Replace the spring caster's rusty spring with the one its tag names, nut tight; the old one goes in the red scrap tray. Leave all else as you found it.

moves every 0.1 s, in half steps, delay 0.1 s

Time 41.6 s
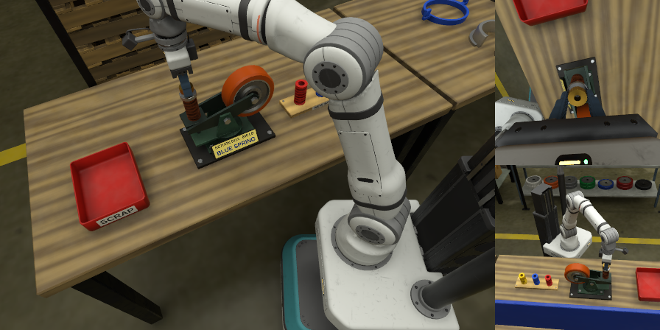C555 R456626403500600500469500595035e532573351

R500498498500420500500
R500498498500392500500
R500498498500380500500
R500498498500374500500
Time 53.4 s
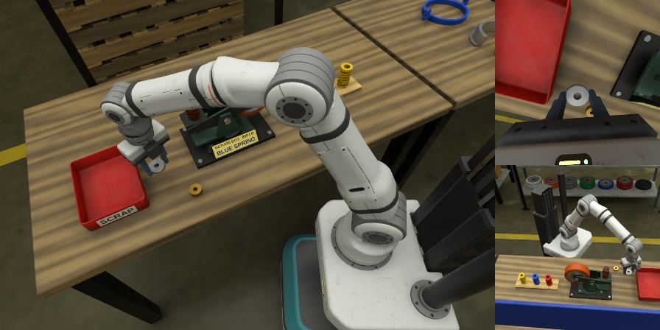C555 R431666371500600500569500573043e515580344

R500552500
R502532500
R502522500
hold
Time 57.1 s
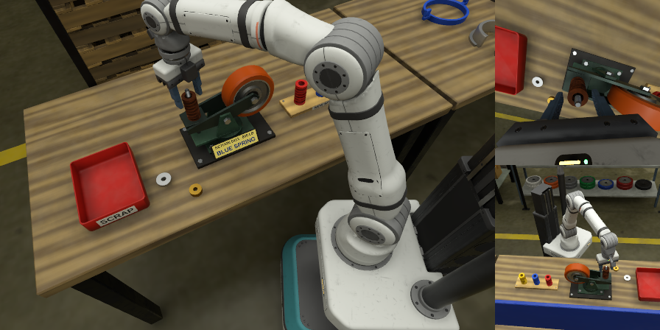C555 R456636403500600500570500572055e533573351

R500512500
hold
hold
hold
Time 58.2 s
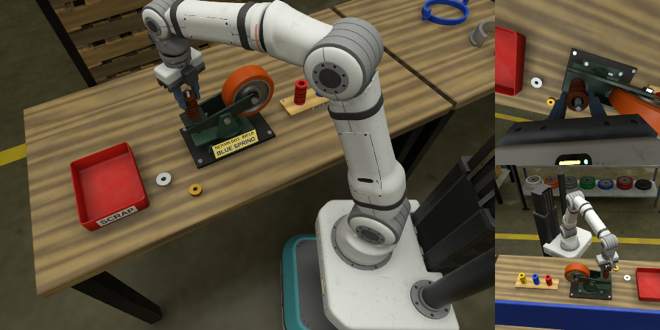C555 R456636403500600500570500572037e533573351

R500422500
R500414500
R500418500
R500430500
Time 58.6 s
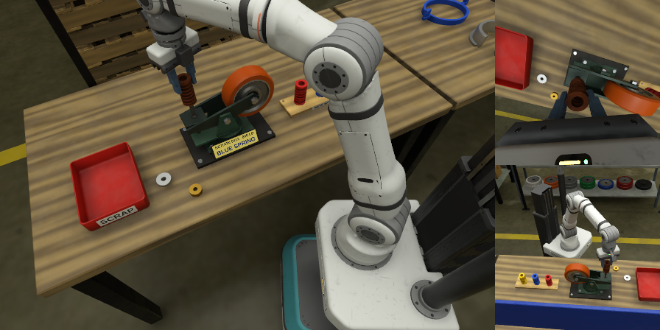C555 R456622403500600500570500572037e532573351

R500450500
R500468500
R500484500
hold
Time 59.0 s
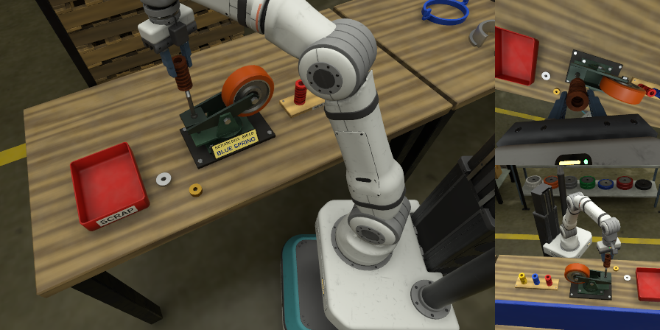C555 R456611403500600500570500572037e531574352

hold
hold
R498488498
R490478494
R470478477
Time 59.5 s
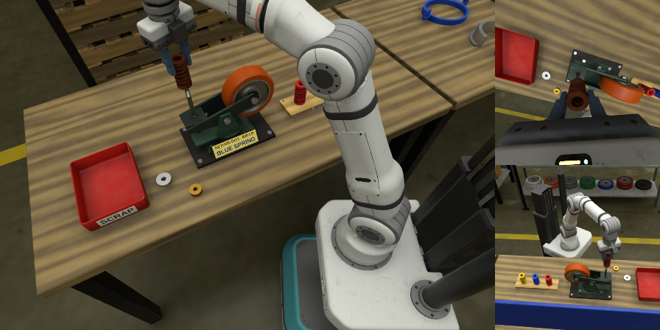C555 R455609403500600500570500572037e529574353

R447486461
R423496442
R405506430
R396516422
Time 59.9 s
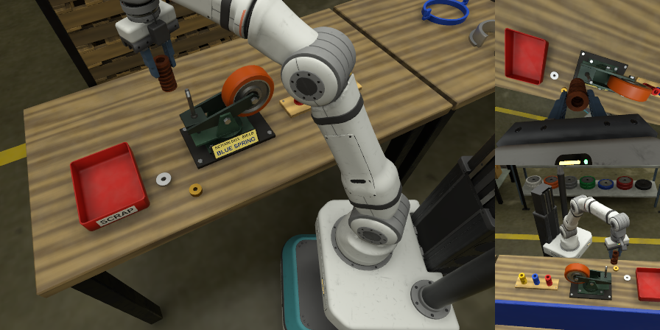C555 R446606396500600500569500572037e522578353

R396524422500498502500
R397536424
R403548426
R409566430
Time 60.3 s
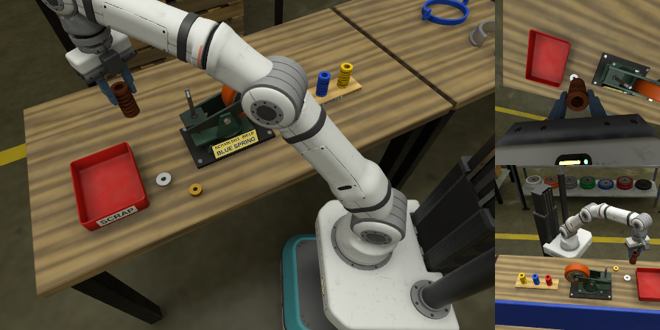C555 R424611380500600500569500573037e504589350

R417580438
R431594449500498500500
R445608459
R463618469
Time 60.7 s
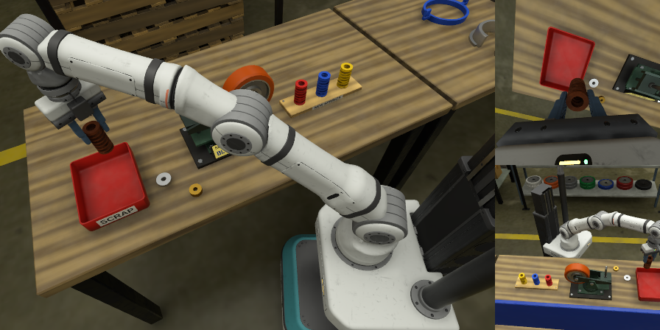C555 R406628367500600500568500573037e491601346

R476624482
R490618492
R500606498
R504578500
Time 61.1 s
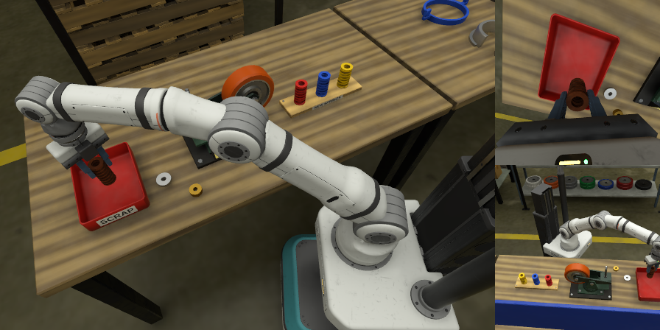C555 R400653362501600500568500573037e491601343

R502554500
R502534500
R502524500
hold
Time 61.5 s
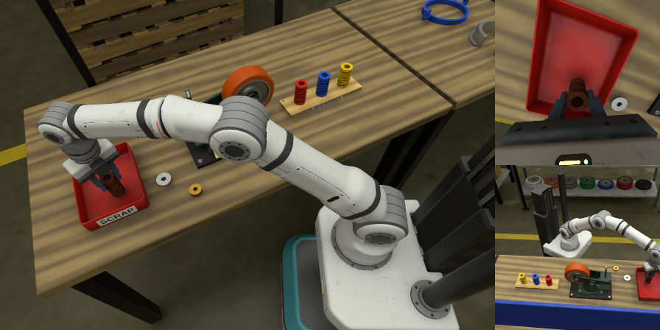C555 R400667362500600500568500573037e491601343

hold
hold
R500500500500500500515
hold
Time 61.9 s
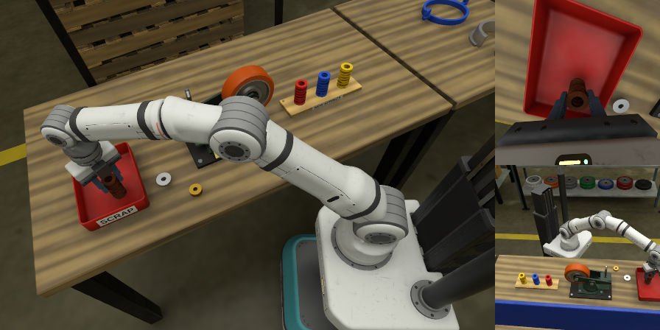C555 R400668362500600500568500573037e491601343

hold
hold
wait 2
R500488500
R500470502
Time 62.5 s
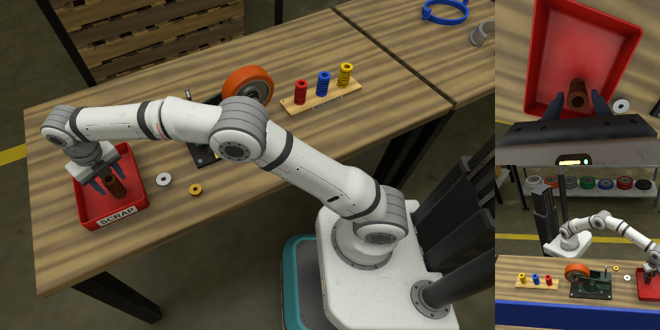C555 R400668362500600500568500573052e491601343

R502442502
R506418504
R520396510500504500500
R540386523500508500500
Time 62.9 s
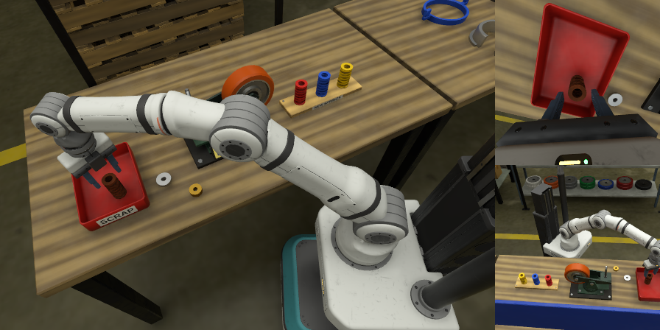C555 R400658362500600500568500573052e491600343

R565394537500510500500
R583410548500514500500
R597428554500516500500
R605442558500518500508
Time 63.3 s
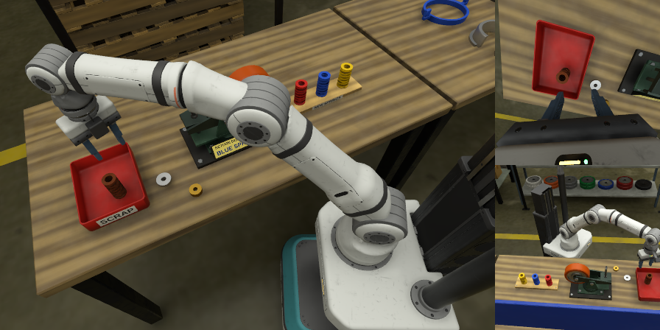C555 R413636369500600500574500568052e502590345

R611456562500518498500
R613464564500518498500
R615472566500518498500
R617476566500520500500
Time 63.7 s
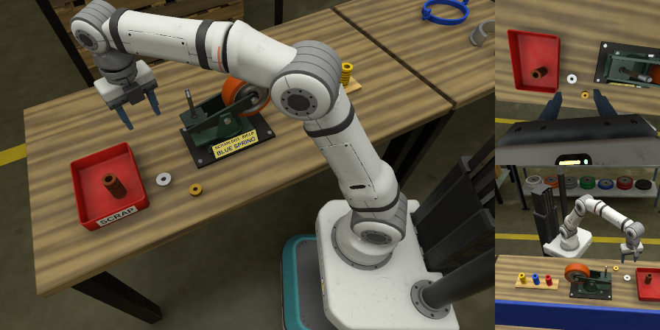C555 R435626382500600500582500558060e521577347

R615484566500520500500
R615488566500520498500
R617490566500518498500
R617492566500518498500
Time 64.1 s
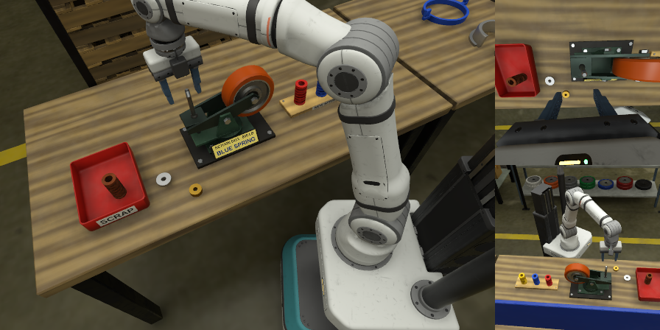C555 R459623395500600499589501545060e538570346

R617496566502520500500
R617498566502520500500
R617498566500520498500
R617500566500520498500
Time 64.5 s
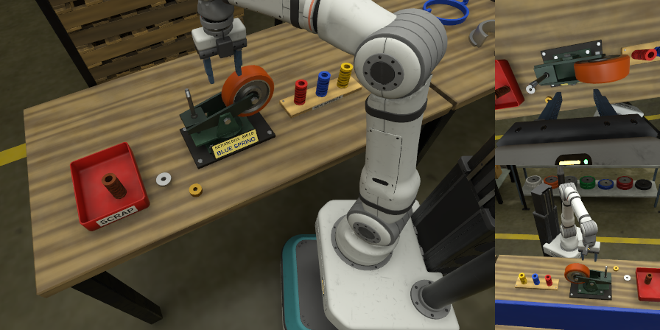C555 R487622410499600500595501531060e553566344

R615504568500520498500
R617504566500518498500
R617508568502518498500
R617514568502520498500
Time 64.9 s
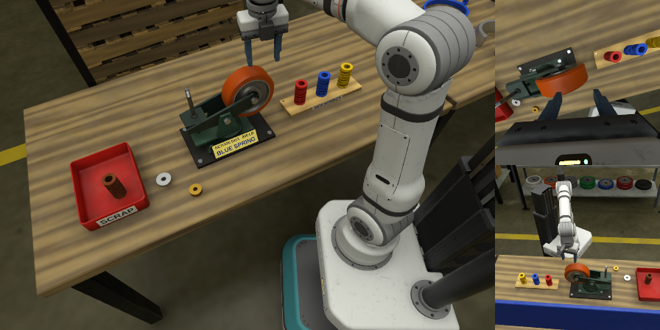C555 R508622422499600499598501519060e557566344

R615520566500520498500
R613528566500518498500
R611540566500518500500
R605552562502518500500
